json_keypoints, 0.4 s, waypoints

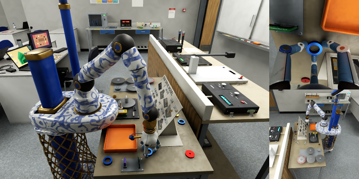R 435 -139 814, 0 0 -100, 20 98 0, 45, tips 0 -29 146, 28 16 146, -26 15 146. Base. Camera 450 -742 1512, -13 87 -47, 99 15 0
{"arm": {"points": [434.9, -138.7, 934.5, 428.9, -170.5, 814.5, 442.0, -107.2, 814.5], "thumb": [0.0, -28.9, 146.4], "index": [27.8, 16.1, 146.1], "middle": [-25.9, 15.2, 146.4]}, "base": [0.0, 0.0, 0.000]}

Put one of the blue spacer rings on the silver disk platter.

{"arm": {"points": [434.1, -138.8, 941.4, 429.9, -162.6, 821.5, 439.6, -116.2, 821.4], "thumb": [0.0, -24.9, 146.4], "index": [23.4, 14.1, 145.3], "middle": [-21.5, 12.4, 145.1]}}
